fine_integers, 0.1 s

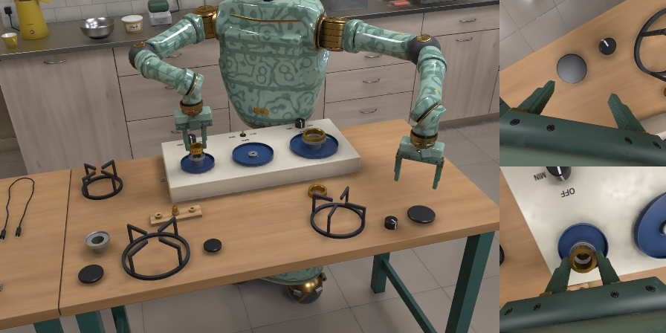R 498 -82 131, 0 -1 -100, -57 82 0, 43. L 445 586 117, 0 -1 -100, -4 -100 1, 94. Base. Camera 1741 660 947, -77 -35 -53, -39 92 -4
49788,-8211,13147,9397,-29911,66,4343,44453,58572,11683,31300,-631,-10,9365,0,0,0

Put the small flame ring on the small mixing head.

49797,-8227,13169,9394,-29903,58,3164,45302,61115,7321,31405,-781,82,9365,3,-2,0
